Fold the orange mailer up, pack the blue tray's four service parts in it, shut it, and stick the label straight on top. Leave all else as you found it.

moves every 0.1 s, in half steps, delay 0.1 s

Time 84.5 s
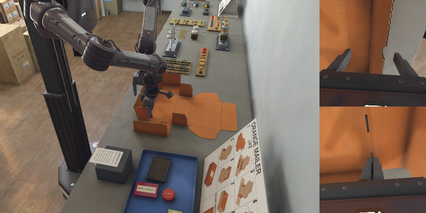C538 R486702489490600502478500403002e446596444 L479705529498600501403498523095e487589587

L500500502
L498498502500500500497
hold
R500506502498500498519 L500498502500500500460
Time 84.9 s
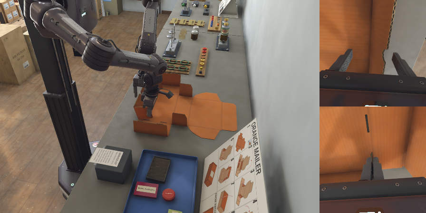C538 R486702489491600502478500403002e446596444 L479705529498600500403498523089e487589587

L500500502500500500460
L500500502500500500460
R498504502 L498500502500500500460
L500498502500500500460
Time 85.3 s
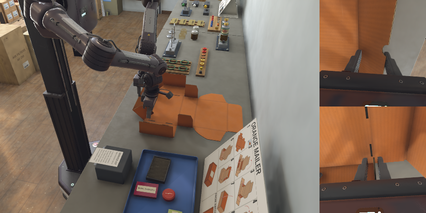C538 R486703489491600502478500403021e446596444 L479705530498600500403498523049e487589587

L498498502500500500460
L498498502500500500460
L498500502500500500463
R504500499500500498513
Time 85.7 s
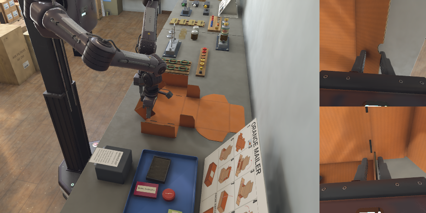C538 R486702489492600502478500403021e446596444 L480703529500600500403500522027e487588587

R549492489499500494500 L489524502
R598484475496500487508 L489532504
R621488471497500485500 L489534502
R623498473498500487500e539494566
